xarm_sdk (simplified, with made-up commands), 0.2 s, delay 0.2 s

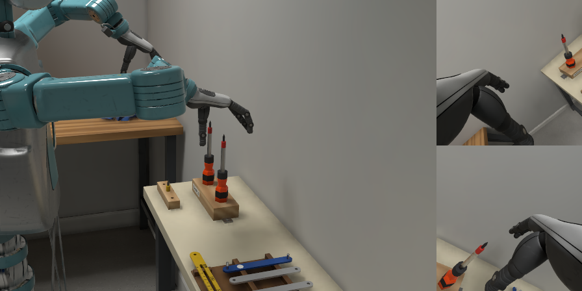R 547 -141 235, 31 -6 -95, 93 -20 31, 96, tips 15 -12 123, 21 106 124, 4 106 125. L 421 246 293, 0 0 -100, -100 0 0, 96, tips 15 12 123, 21 -106 124, 4 -106 125. Base. Camera 91 -1351 705, 32 88 -36, 94 -33 3
right.set_servo_cartesian([547.3, -140.7, 235.4, 161.7, -0.2, 77.6])
right.set_gripper_position(850)
right.move_thumb(14.8, -11.9, 123.0)
right.move_index(21.4, 105.5, 124.3)
right.move_middle(3.9, 106.3, 125.3)
left.set_servo_cartesian([421.0, 245.7, 292.5, -180.0, 0.0, -90.0])
left.set_gripper_position(850)
left.move_thumb(15.2, 12.0, 123.1)
left.move_index(21.2, -105.7, 124.2)
left.move_middle(4.1, -106.2, 125.3)
base.move(0.0, 0.0, 0.0)

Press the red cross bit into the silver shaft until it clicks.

right.set_servo_cartesian([536.8, -151.5, 248.0, 161.9, 0.1, 77.6])
right.move_thumb(14.8, -12.3, 123.4)
right.move_index(21.5, 105.7, 124.4)
right.move_middle(3.7, 106.5, 125.5)
left.set_servo_cartesian([420.4, 245.8, 291.7, -180.0, 0.0, -90.0])
base.move(-0.2, -0.2, 0.0)
